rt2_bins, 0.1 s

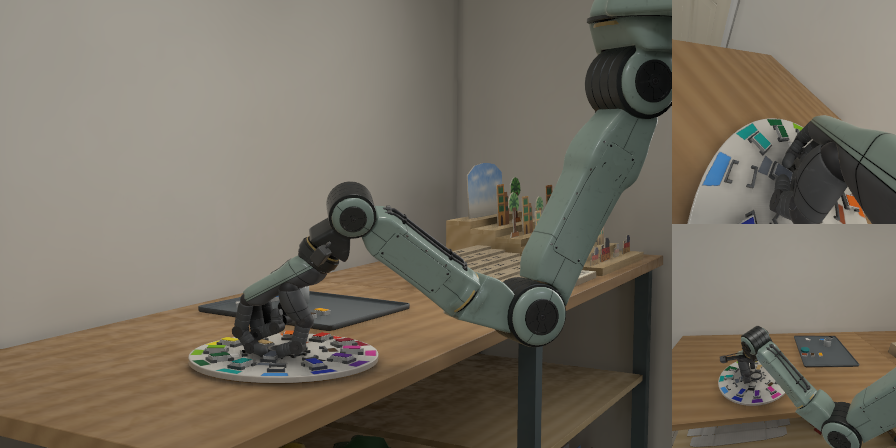R 483 435 17, 0 0 -100, 97 26 0, 5, tips 22 38 129, 24 71 131, 8 54 76, -13 52 67. Base. Camera -444 1566 364, 58 -81 -10, -82 -58 0

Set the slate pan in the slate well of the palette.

0 128 128 128 128 128 128 255 128 126 129 128 129 129 128 128 128 128 128 128 128 128 128
